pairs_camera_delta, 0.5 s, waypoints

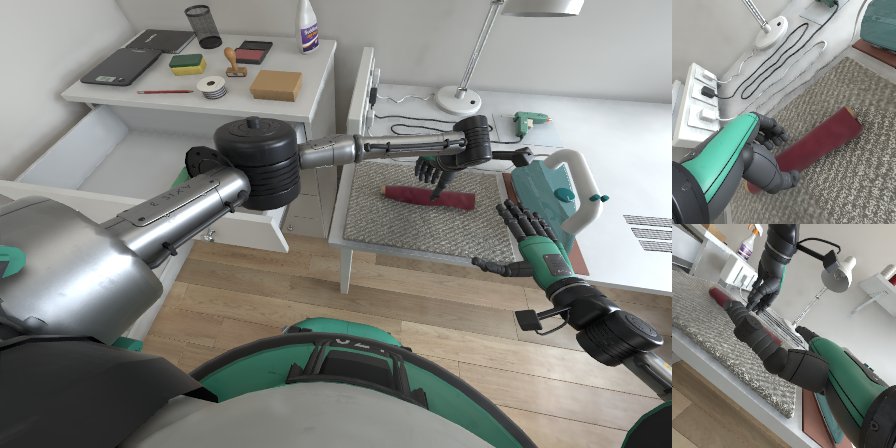R 374 60 512, 0 1 100, -4 -100 1, 94, tips 118 39 41, 26 144 97, 4 153 102, -18 145 97, -40 123 85. L 251 -95 580, -2 60 80, -19 78 -59, 48, tips 15 -15 124, 21 -78 126, 4 -79 125, -13 -79 122, -28 -81 109. Base. Camera 533, -2 -49 -87

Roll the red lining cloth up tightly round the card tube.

R: position x=+0 y=+0 z=+0 grip=+1 thumb thumb_x=+0 thumb_y=+0 thumb_z=+0 index index_x=+0 index_y=-1 index_z=+1 middle middle_x=+0 middle_y=-1 middle_z=+0 ring ring_x=+0 ring_y=+0 ring_z=+0 little little_x=+0 little_y=+0 little_z=+0 | L: position x=+1 y=+13 z=+27 rotation rx=-1.2 ry=+0.0 rz=+0.1 grip=-1 thumb thumb_x=+0 thumb_y=+0 thumb_z=+0 index index_x=+0 index_y=+0 index_z=+0 middle middle_x=+0 middle_y=+0 middle_z=+0 ring ring_x=+0 ring_y=+0 ring_z=+0 little little_x=+0 little_y=+0 little_z=+0 | base forward=+0 left=+0 turn_left=+0.0
